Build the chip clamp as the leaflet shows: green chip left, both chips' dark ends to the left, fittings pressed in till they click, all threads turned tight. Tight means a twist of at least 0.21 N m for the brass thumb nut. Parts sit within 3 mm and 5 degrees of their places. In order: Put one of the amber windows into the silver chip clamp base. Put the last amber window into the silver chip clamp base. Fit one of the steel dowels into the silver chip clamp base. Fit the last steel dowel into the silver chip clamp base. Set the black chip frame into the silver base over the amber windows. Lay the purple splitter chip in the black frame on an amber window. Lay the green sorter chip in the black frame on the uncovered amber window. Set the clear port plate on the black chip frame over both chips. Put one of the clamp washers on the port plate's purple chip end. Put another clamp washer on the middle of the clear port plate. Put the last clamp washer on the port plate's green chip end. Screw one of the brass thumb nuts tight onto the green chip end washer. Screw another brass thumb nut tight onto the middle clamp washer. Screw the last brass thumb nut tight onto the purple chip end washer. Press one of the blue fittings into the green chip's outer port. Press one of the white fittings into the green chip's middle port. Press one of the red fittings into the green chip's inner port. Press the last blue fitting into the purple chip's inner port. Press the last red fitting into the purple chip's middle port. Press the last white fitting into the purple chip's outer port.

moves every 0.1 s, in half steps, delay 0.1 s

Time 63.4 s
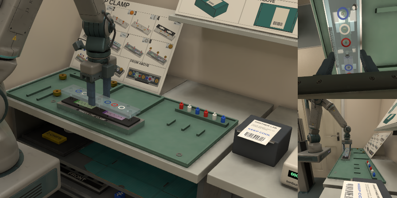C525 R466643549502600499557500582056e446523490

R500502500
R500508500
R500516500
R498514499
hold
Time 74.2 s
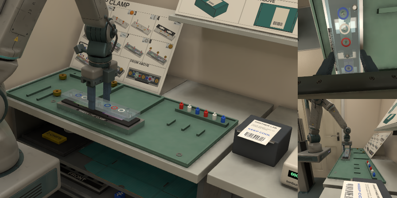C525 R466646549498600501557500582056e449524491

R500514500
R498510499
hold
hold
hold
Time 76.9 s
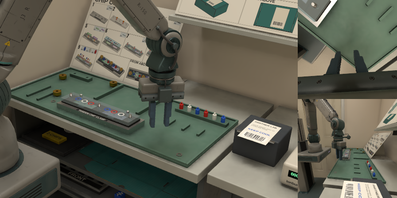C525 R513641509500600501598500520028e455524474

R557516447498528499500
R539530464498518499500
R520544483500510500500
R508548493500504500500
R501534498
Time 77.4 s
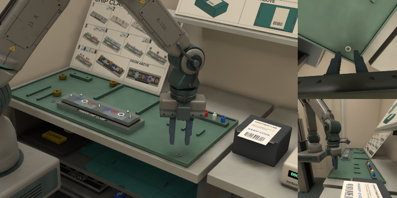C525 R524647498500600500600500501028e464530471

R499516502
R499504502
hold
hold
R500508500
R503518500
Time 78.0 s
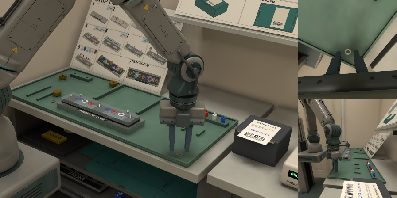C525 R524652498500600500600500501028e466532471

R503522500
R500518500
hold
R500504500
R500502500500500500484
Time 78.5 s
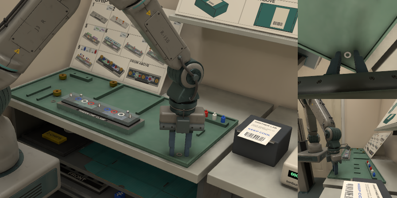C525 R524656498500600500600500501028e469534472

hold
hold
hold
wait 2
R500476500
R500448500e472478487
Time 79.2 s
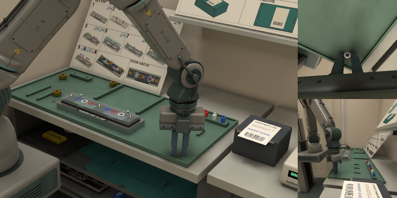C525 R524656498500600500600500501014e469534472

R496432505
R489436512
R470456533
R450478550
R434494568
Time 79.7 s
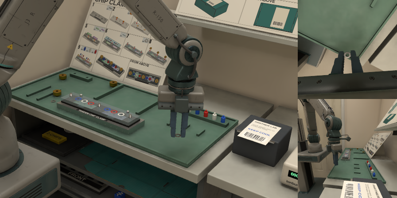C525 R521642501500600500600500501014e460527471

R425500577
R423500580
R424500578
R427500575
R430500570
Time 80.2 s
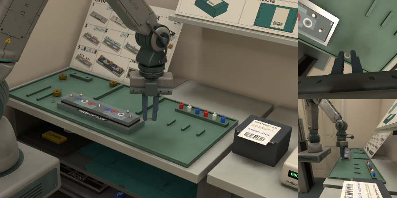C525 R502641521500600500600500501014e451523480

R448508553
R468516533
R486516515
R496510505
hold
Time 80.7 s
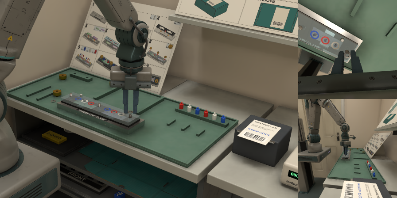C525 R490643533500600500600500501014e449523486

hold
hold
hold
R500502500
R500504500502500501500
R500508500
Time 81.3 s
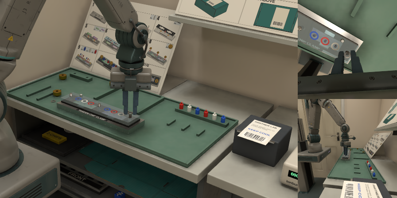C525 R490644533500600500600500501014e449523486

R501512498
R498514499
R498514499
R500508500
hold
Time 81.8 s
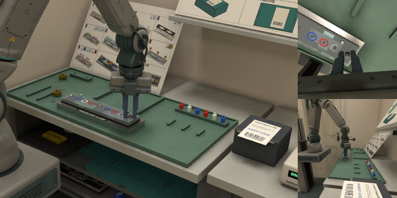C525 R490647533500600501600500501014e451524487

hold
R500500500500500500509
hold
hold
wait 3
R502480501
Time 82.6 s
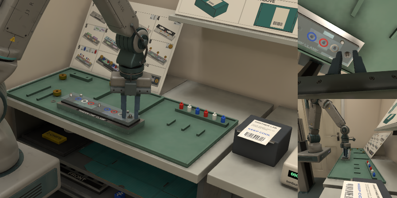C525 R490647533500600501600500501023e451524487

R508462506500502500504
R526464519500510500500
R548482533500518500500
R572494551500526500500
R586498562501532498500e559542534
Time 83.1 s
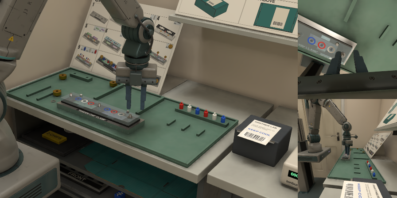C525 R496641537500600501600500494027e451524487

R593502567503534500500
R594502568503534500500
R594500568501534498500
R594500568501534498500
R589502561501534498500
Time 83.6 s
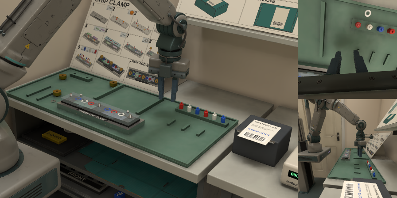C525 R517641552500600502594501467027e467537498

R578504553502530497500
R549516531502520497500
R523528510501512498500
R507524498
R501512498
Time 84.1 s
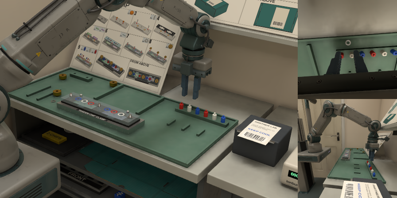C525 R536644565501600502583500444027e475551508

hold
hold
hold
R501514498500500500494
R503530500
R505536504
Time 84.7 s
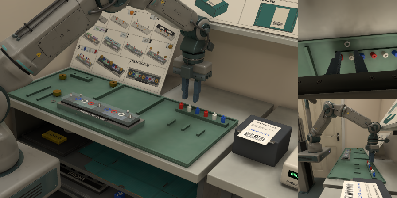C525 R536646565501600503583500444027e476552508

R504532508
R506530512
R508526513
R506518509
hold
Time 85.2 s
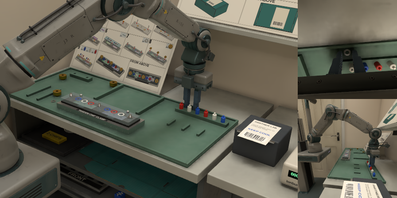C525 R537655567501600502583500444021e479558511

hold
R500502500500502500491
hold
hold
hold
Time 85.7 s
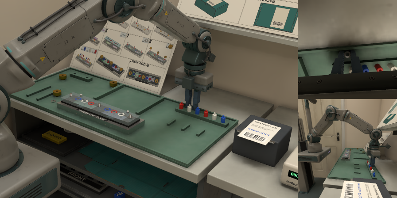C525 R538656567501600502582500443014e479558512

R500502500501500498497
hold
hold
R496492495
R493480490
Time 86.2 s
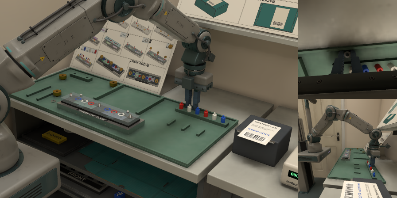C525 R538656567502600503582500443014e479558511

R490464487
R491454488
R493448492
R489446494
R470460493
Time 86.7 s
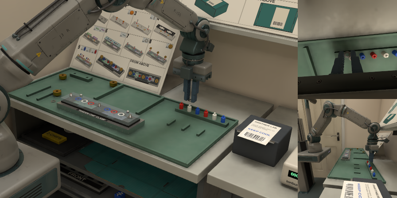C525 R536645564502600503582500443014e475551508

R447480488
R419494482
R398498479
R388498476
R386500475
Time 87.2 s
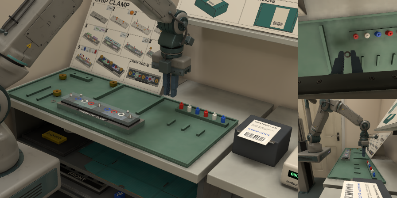C525 R516641560502600503582500443014e465539504

R389500475
R388500476
R388498476e445462474
R388498476e445466474
R394500475e441468479
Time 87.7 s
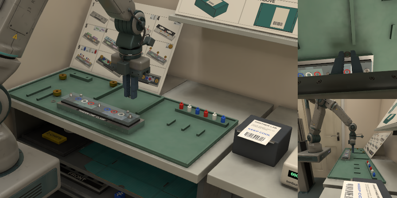C525 R486641554503600503582499443014e448526498

R400502480
R424508485
R453516490
R479514494
R494508498
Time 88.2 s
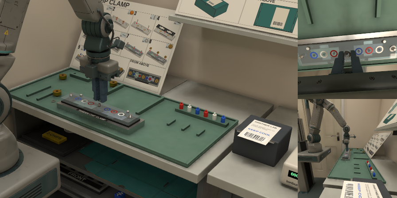C525 R467643549503600503582499443014e436520495

R500504500
hold
hold
hold
R500502500502500501500
R500504500
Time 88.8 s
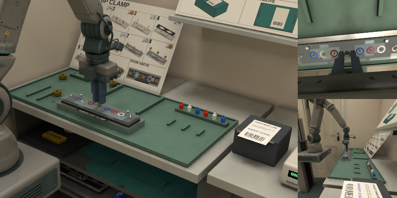C525 R466644549502600502582500443014e437520495

R500508500
R499512502
R500514500
R498514499
hold
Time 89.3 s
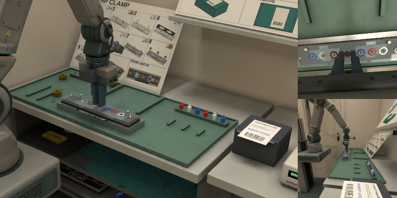C525 R466646550502600503582500443014e438521496

R500502500
hold
hold
R500500500500500500509
hold
hold
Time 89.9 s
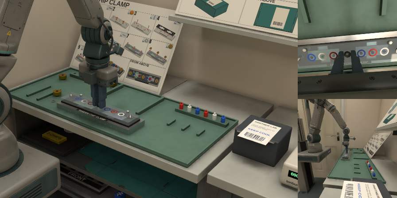C525 R466647549502600503582500443023e439521497

hold
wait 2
R500480500
R495464504500500500505
R479466512
R460480523499500502500
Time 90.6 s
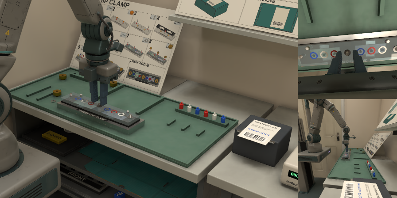C525 R466643550502600503582500443028e437520495

R438492536
R421496546499500502500
R412500551497500500500
R411500553
R409500552499500502500
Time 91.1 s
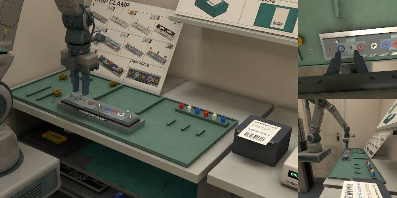C525 R451641558501600502582500443028e431520499

R413502550
R428510543499498502500
R446522532
R468534516499500502500
R485542506
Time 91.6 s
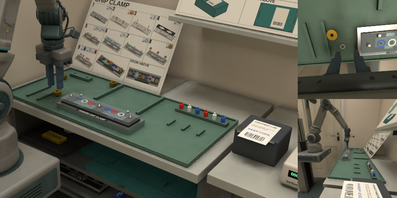C525 R428643571501600500583500444028e426522508

R496530502
R500514500
hold
R500502500
hold
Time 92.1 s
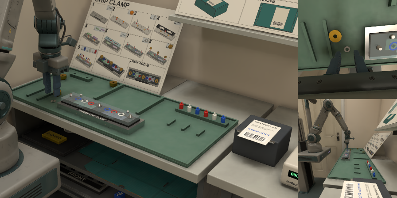C525 R426649572500600500582500443028e427525513

R500500500
R500502500
R502514501
R500528503
R500532503
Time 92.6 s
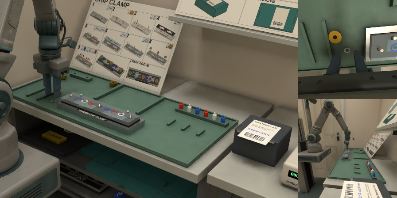C525 R426651572500600500582500443028e428526514

R500528500
R500516500
hold
hold
R500502500500500500484
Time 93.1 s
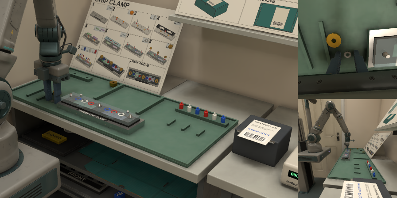C525 R426656573500600500582500443028e428528518

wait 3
R500502500500500500497
hold
hold
R500480500
R500458500
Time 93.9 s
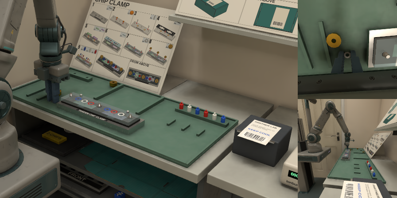C525 R426656573500600500582500443014e428528518

R504438498
R510436497
R524450491
R539470482
R556488475e520492473
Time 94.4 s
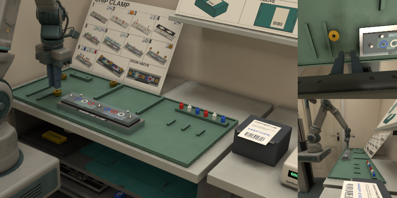C525 R430642571500600500582500443014e427522508

R563498472
R551510478
R531516486
R515516494
R507510498
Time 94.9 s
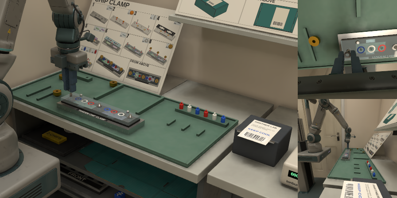C525 R442643566500600500582500443014e431522504

hold
hold
hold
R499502502
R499506502
R499510502
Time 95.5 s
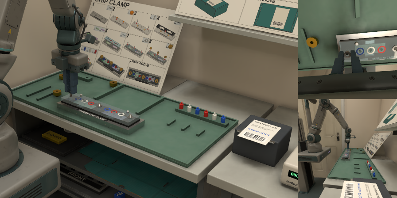C525 R442644566500600500582500443014e432522505

R500512500
R500512500
R500512500
R500508500
hold
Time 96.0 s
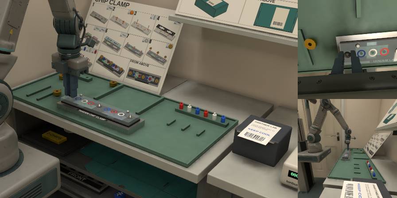C525 R442647566500600500582500443014e433523507

hold
R500502500500500500509
hold
hold
hold
hold
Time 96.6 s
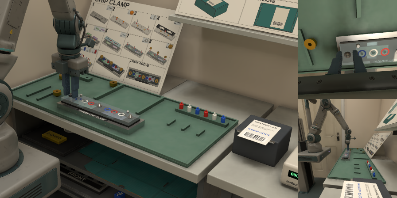C525 R442647566500600500582500443023e433524507

hold
R500482500500498500500
R498466503500492500516
R490466513500472500500
R482478521500450500500
R473490532500426500500
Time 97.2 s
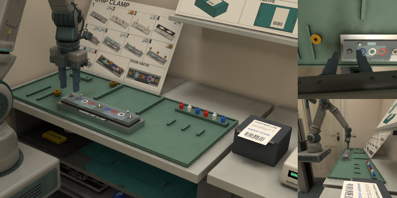C525 R441642567500600500587500451039e432522505

R468498539500412500500
R466502542500406500500
R466502542500404500500
R467506540500408500500
R471514536500418500500
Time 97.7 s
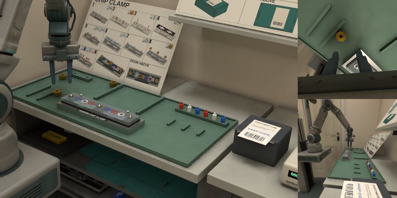C525 R433641577500600500596500527039e436525510

R478526526500440500500
R486532515500464500500
R492526507500482500500
R498512503
hold
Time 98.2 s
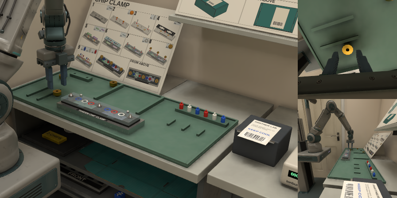C525 R428647583500600499572500569039e440531517

R501500498
hold
hold
R501514498502502501500e509508504
R503526500e513514512
R503530500500502500500
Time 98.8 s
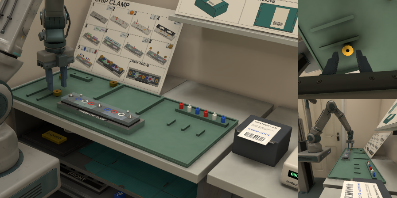C525 R428649583500600500573500568039e441532518

R499526502
R498516499
hold
hold
R500500500500500500482
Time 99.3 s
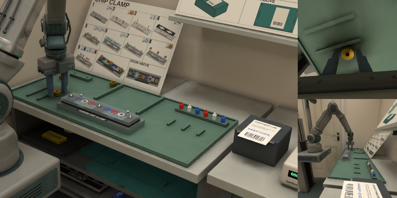C525 R428654583500600500574500568039e442534521

hold
R500500500
hold
R500500500500500500494
hold
hold
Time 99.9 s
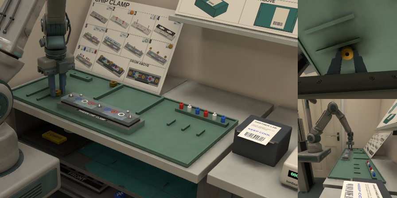C525 R428654583500600500574500568025e442534521

R500488500
R503474500
R503454500
R504442498500494500500
R506444492500464500500
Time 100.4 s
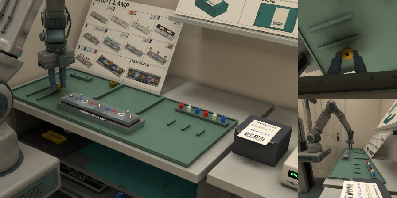C525 R429647583500600500573500568025e441532518

R512456484500430500500
R516474479500406500500
R518488476500396500500
R520498477500390500500
R520500477500390500500e551516475
